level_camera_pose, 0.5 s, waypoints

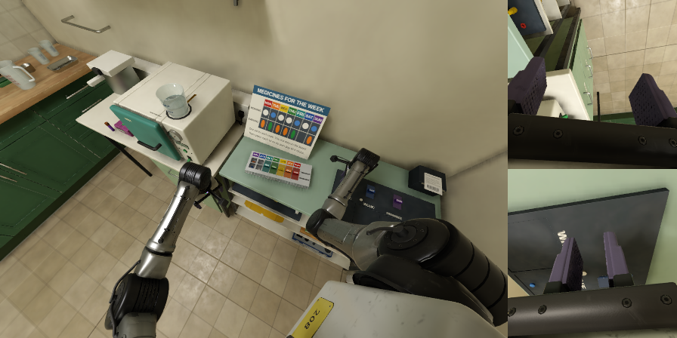R 452 747 378, 0 100 0, 40 0 92, 27. L -180 637 245, 0 100 0, -74 0 -67, 94. Base. Camera 1714, 0 87 50, 100 0 0
R613687344500600500540500592027 L455659311500600500426500433094 B500500500

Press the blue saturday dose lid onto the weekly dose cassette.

R650691334500600500543500590027
